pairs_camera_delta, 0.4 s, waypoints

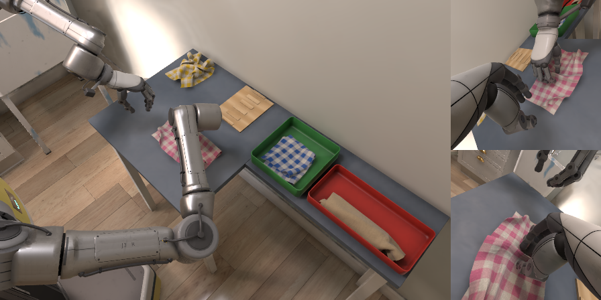R -135 -33 1186, 3 55 83, -71 -58 41, 23, tips 16 34 133, 25 73 135, 7 74 135, -11 72 131. L -281 -138 1141, 9 62 78, -96 27 -10, 34, tips 14 -26 134, 25 -75 135, 7 -75 135, -11 -76 131. Base. Camera 968, -7 -56 -83

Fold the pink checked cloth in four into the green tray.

R: position x=+1 y=+3 z=+4 rotation rx=-0.4 ry=-0.2 rz=+0.1 grip=-13 thumb thumb_x=+0 thumb_y=+9 thumb_z=-2 index index_x=-1 index_y=-7 index_z=-2 middle middle_x=+0 middle_y=-3 middle_z=-1 ring ring_x=+0 ring_y=-3 ring_z=+0 | L: position x=+1 y=+0 z=+1 rotation rx=+0.1 ry=-0.1 rz=+0.1 grip=+1 thumb thumb_x=+0 thumb_y=+0 thumb_z=+0 index index_x=+0 index_y=+0 index_z=+0 middle middle_x=+0 middle_y=+0 middle_z=+0 ring ring_x=+0 ring_y=+0 ring_z=+0 | base forward=+0 left=+1 turn_left=+0.0
